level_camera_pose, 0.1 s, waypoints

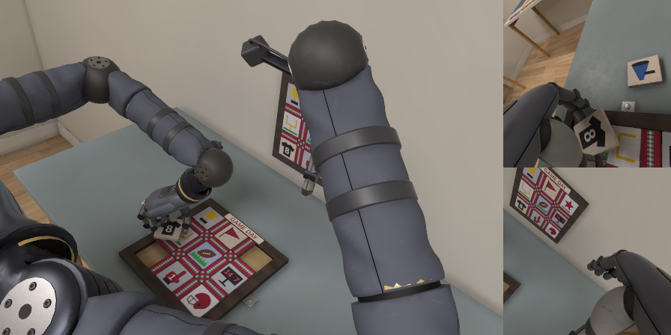R 136 344 443, 0 100 0, 64 0 77, 96, tips 15 -12 123, 21 106 124, 4 106 125, -13 107 122, -28 104 102. L -140 660 608, 0 100 0, 99 0 -14, 53, tips 14 -10 125, 24 -78 126, 6 -78 126, -10 -41 60, -22 -40 55. Camera 721, 4 62 78, 100 -7 0
R534586361500600500564500577096t500500500i500500500m500500500r500500500l500500500 L465665402500600500599500486053t500500500i500500500m500500500r500500500l500500500

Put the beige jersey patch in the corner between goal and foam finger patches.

L460668395500600500582500443039t500495500i499503500m500502499r500500501
